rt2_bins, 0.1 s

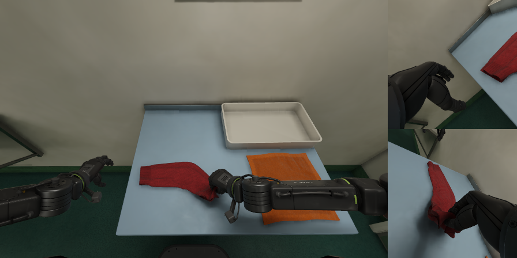R 337 -73 73, 6 5 -100, 74 66 8, 0, tips 12 28 105, 18 42 105, 2 40 106, -11 38 102, -23 69 92. L 378 309 102, 17 -2 -98, -98 7 -17, 60, tips 13 -3 104, 18 -76 105, 3 -76 105, -11 -75 103, -22 -75 92. Base. Head 0 52. Camera 128 1 674, 62 0 -78, 0 -100 0

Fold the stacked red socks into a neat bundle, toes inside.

0 136 138 138 128 128 139 255 128 128 128 128 128 128 128 128 128 128 128 128 128 128 128 128 128 128 128 128 128 65 128 128 128 128 128 128 128 128 128 128 128 128 128 128 128 128 128 128 128 128
